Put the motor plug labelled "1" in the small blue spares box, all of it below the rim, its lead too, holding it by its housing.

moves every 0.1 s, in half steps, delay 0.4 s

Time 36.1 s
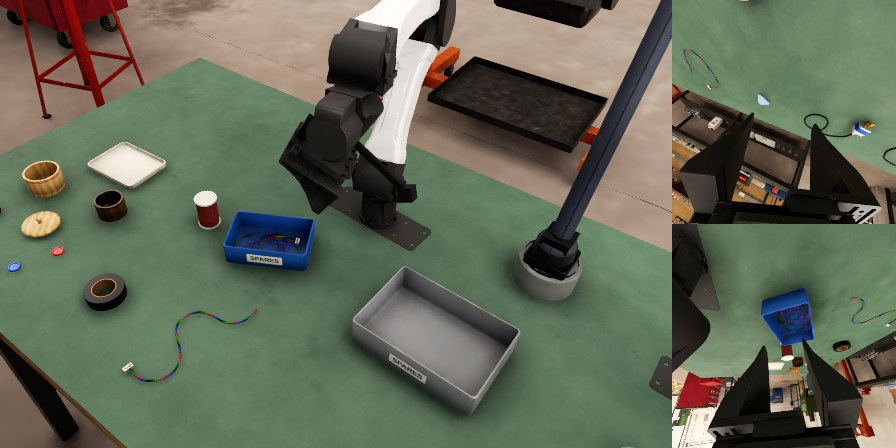C543 R492641416453586517472503404046 L596641283449585490571535439075

hold
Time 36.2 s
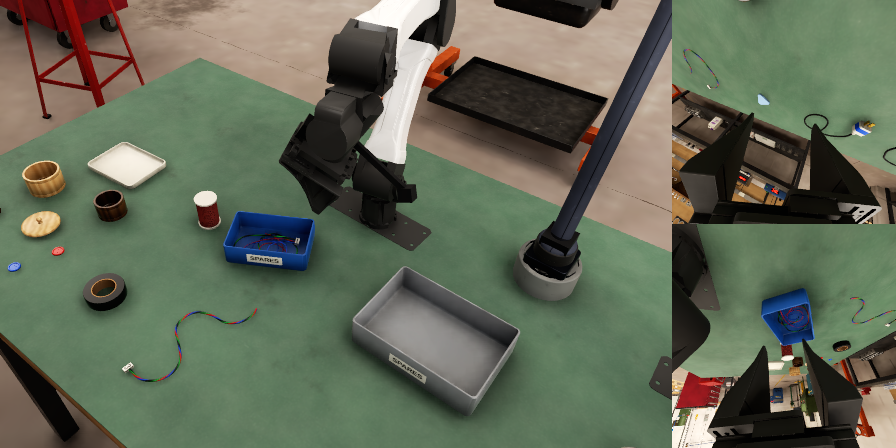C543 R492641416453586517472503404046 L596641283449585490571535439075

done
